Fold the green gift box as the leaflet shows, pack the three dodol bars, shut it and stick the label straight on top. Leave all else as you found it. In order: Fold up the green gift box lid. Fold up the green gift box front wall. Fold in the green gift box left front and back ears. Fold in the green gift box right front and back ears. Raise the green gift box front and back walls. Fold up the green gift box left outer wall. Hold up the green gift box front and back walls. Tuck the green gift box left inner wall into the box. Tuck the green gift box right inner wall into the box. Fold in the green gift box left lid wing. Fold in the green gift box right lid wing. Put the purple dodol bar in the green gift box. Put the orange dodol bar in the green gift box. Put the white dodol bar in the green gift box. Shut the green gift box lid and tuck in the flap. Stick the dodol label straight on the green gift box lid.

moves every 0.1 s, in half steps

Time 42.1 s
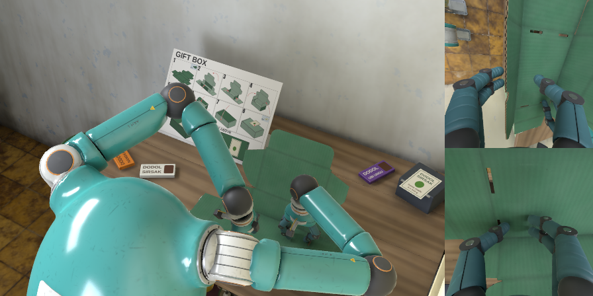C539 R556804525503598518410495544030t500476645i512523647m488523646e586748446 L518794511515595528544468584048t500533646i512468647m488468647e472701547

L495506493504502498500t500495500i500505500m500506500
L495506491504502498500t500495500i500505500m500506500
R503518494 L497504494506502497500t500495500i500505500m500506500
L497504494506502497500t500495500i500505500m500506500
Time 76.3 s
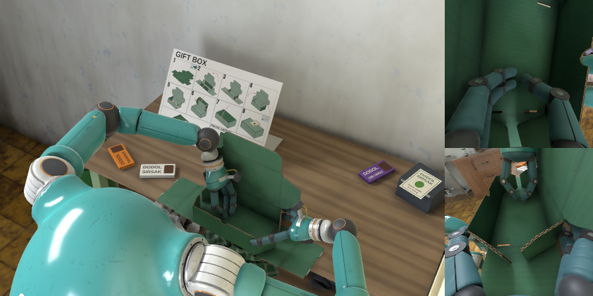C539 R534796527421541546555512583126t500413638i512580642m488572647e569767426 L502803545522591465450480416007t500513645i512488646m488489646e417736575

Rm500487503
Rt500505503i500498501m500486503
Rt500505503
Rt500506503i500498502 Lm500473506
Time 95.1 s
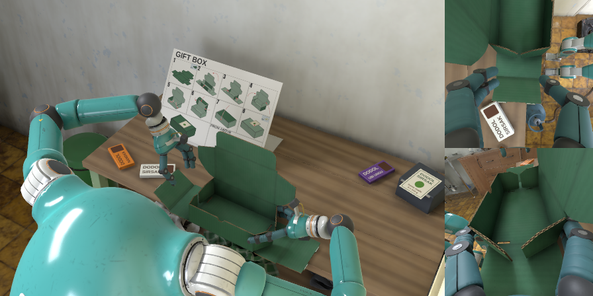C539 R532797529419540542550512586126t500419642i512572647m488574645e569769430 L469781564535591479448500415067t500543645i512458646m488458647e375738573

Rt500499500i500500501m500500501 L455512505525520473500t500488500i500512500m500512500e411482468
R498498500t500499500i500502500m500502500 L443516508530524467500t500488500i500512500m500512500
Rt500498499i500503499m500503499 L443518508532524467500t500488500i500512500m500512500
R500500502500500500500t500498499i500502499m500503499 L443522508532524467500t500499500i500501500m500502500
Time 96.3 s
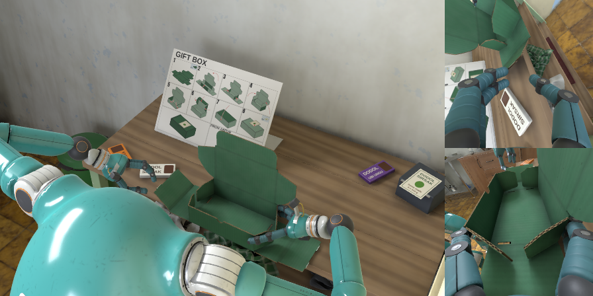C539 R532797529419540542550512586126t500416640i512577645m488578645e569769430 L442797566583556496445578470033t500526646i512475646m488476647e331732543

Ri500498501 L481554488532522469500i500502500m500501500
L492556485532522469500i500501500m500502500
L502550484527522473500i500502500m500501500
L508540483521518478500
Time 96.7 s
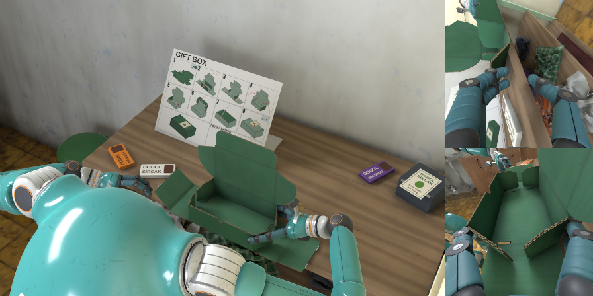C539 R531797529419541542550512586126t500417641i512577645m488578645e569769430 L440807564593536491463593496030t500524645i512476646m488478647e329766525

L505522489513510487500
L503510494507504495500
hold
hold
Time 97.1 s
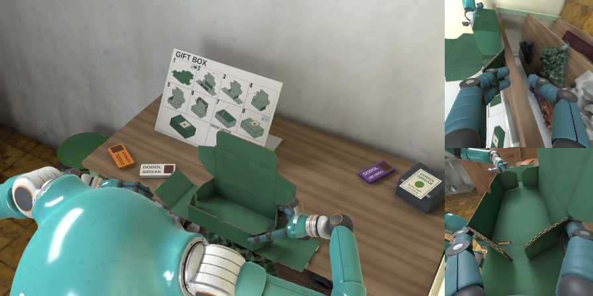C539 R531797529419541542550512586126t500417641i512577645m488578645e569769430 L441810562595531489469595504030t500524645i512477646m488478647e332773521

hold
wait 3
L500498500
hold
hold
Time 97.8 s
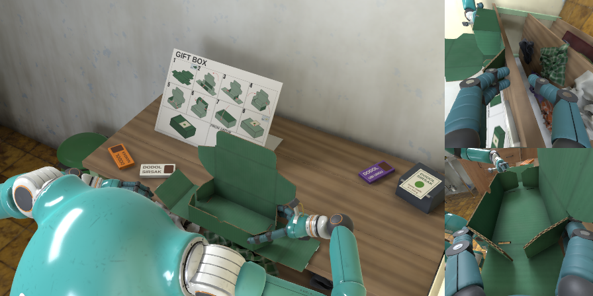C539 R532797529419541542550512586126t500417641i512577645m488578645e569769430 L441810562594531489469595504030t500524645i512477646m488478647e332772521

hold
Rt500501501i500499501 L513496491e499494508
R498500502t500501500i500499500m500499500 L528492483e502494514
Rt500499499i500501499m500502499 L534496482500500502500
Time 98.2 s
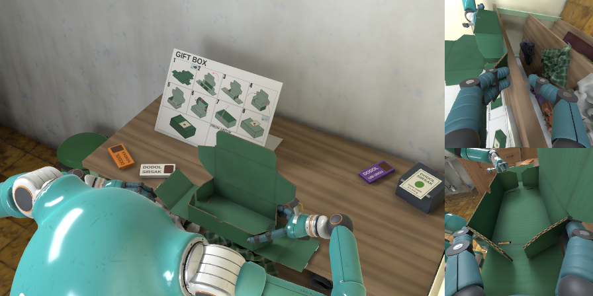C539 R531797529419541542550512586126t500417641i512577645m488578644e569769431 L445809560594531489469595503030t500524645i512477646m488478647e332772522

Rt500499499 L532498481501502506500
Ri500502499 L524480487501508508500
L517460492501514508500
L517452494501522506500
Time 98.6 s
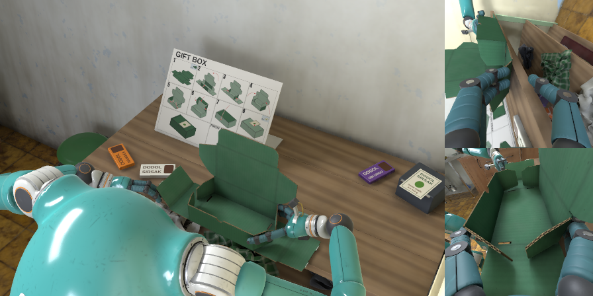C539 R531797529419541542550512586126t500414639i512580643m488580643e569769431 L449804557591537482464593507030t500524645i512477646m488478647e333767530

L519454494501528506500m500499500
Ri500498501 L521458494501530508500e527472561
L523462493501530508500e532476558
Rm500499500 L525466493503528506500e535486550
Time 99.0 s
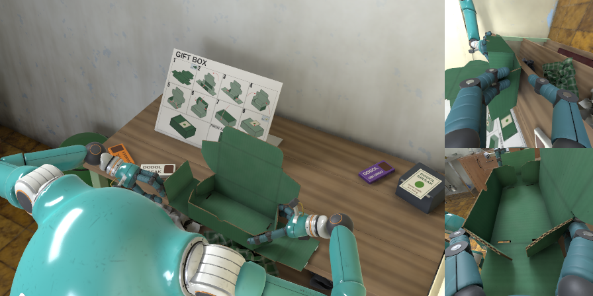C539 R531797529419541542550512586126t500413639i512581643m488580643e569769431 L454795555583542463462591517029t500524645i512477646m488478646e338761542

Rt500503502 L523472493504526504500m500498500e535492544
Rt500504502m500497501 L515484494502516502500
L508492497500506502500m500496500
Rt500503502 L504498498500502500500m500495501
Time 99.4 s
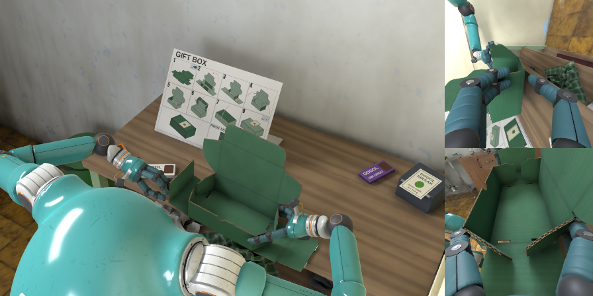C539 R531797529419540542550512586126t500414639i512581643m488579644e569769431 L456792554578544456462590522029t500524645i512477646m488480645e343760548

hold
Lm500495502
Lm500494502
hold
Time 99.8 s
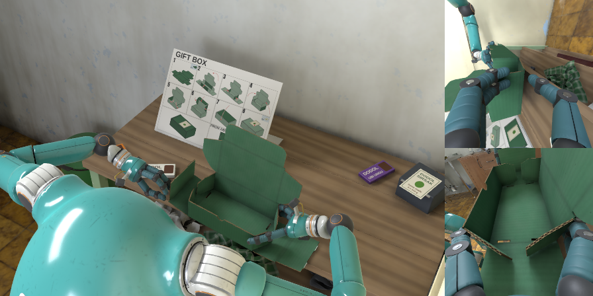C539 R531797529419540542550512586126t500414639i512581643m488579644e569769431 L456792554578544455462590522029t500524645i512477646m488478646e343760548

Lm500494502
R498500502t500502501i500498501m500499501
R494500503t500501500i500499500m500499500
R489500505t500499499i500501499m500501499
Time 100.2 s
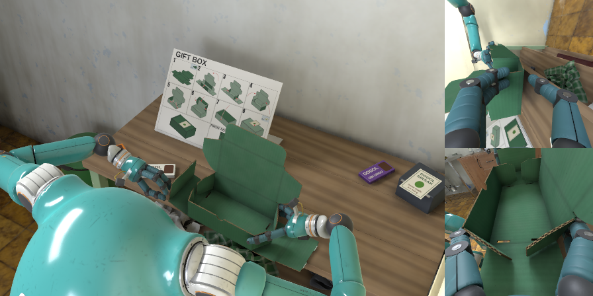C539 R531797530419540542550512586126t500413639i512582642m488579644e569769431 L456792554578544455462590522030t500524645i512477646m488477647e343760548

R487500507t500498499i500502499m500502499
R487500507t500497498i500503498m500504498
R489500507t500496497i500503498m500504497
R489500507t500492492i500511491m500512491
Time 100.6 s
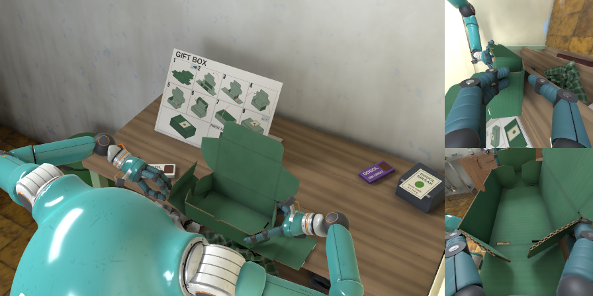C539 R529797531419540542550512586126t500408635i512587639m488583641e568770432 L456792554578544455462590522030t500524645i512477646m488477647e343760548

Rt500493493i500511492
Rt500495494i500509492m500509494
hold
Rt500498499i500502498m500499501
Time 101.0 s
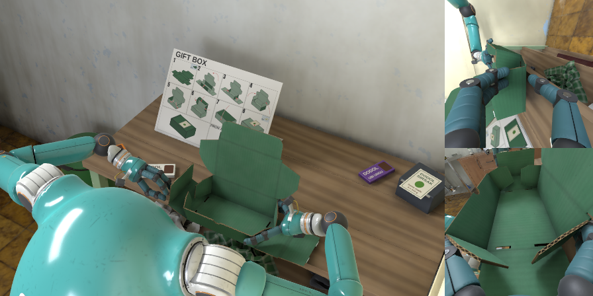C539 R528797531419540542550512586126t500401628i512593634m488593634e568770432 L456792554578544455462590522031t500524645i512477646m488475647e343760548

Rt500501501i500502498 L500500500m500498500
Rt500502502i500502499
Lm500499500
hold
Lm500499501
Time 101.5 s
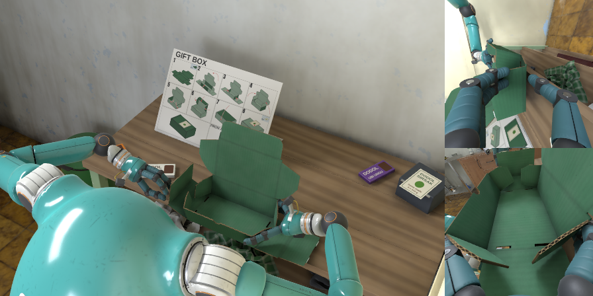C539 R528797531419540542550512586126t500401628i512595633m488592635e568770432 L456792554578544455462590522031t500524645i512477646m488476647e343760548

L504498498500500502500
L513492495502498504500m500499501
L521486492503498506500m500499500
L529482493503498506500
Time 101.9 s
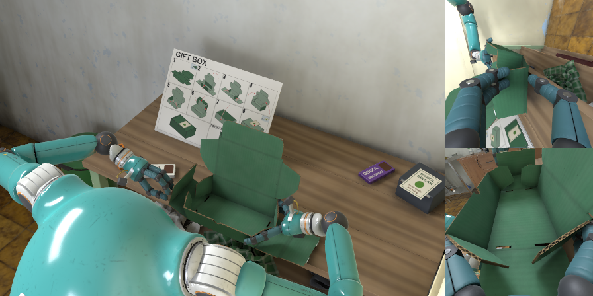C539 R528797531419540542550512586126t500402628i512595633m488592635e568770432 L459791553577546457459589522030t500524645i512477646m488477647e345758550

L535482496504498504500
L537486496504500504500
L535488494503500506500
L535490494501500506500i500498501m500501500
